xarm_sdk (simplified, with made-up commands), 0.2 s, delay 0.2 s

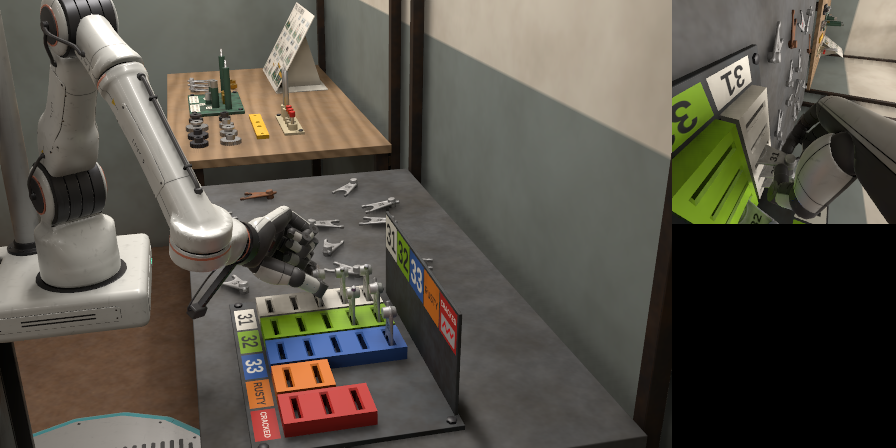R 493 -275 64, 84 2 -55, -3 100 -1, 8, tips 25 45 154, 25 84 157, 9 64 89, -15 61 79, -31 59 72. Base. Camera 290 -1461 665, 17 91 -38, 98 -20 -2
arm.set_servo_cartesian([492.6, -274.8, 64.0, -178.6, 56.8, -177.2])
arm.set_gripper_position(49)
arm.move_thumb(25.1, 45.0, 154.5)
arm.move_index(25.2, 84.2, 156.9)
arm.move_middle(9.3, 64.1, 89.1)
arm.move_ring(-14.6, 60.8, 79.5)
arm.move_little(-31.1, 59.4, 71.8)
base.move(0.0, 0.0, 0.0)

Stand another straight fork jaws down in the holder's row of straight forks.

arm.set_servo_cartesian([492.8, -274.9, 62.8, -178.6, 56.7, -177.2])
arm.set_gripper_position(68)
arm.move_thumb(25.6, 42.5, 154.8)
arm.move_index(25.2, 86.0, 156.9)
arm.move_middle(9.3, 64.2, 89.0)
arm.move_ring(-14.9, 61.3, 79.1)
arm.move_little(-30.5, 59.3, 71.7)
base.move(-0.1, -0.1, 0.0)
